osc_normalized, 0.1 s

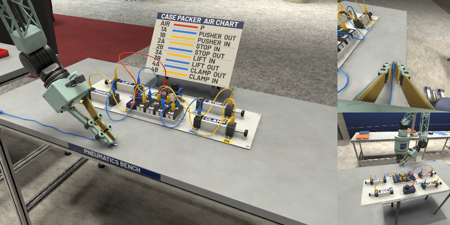R 749 -237 28, 3 -70 -71, -100 -4 0, 12. Camera 128 -725 567, 80 34 -49, 41 -91 3

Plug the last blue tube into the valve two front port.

[0.015, -0.012, 0.062, 0.000, 0.000, 0.000, 1.00]
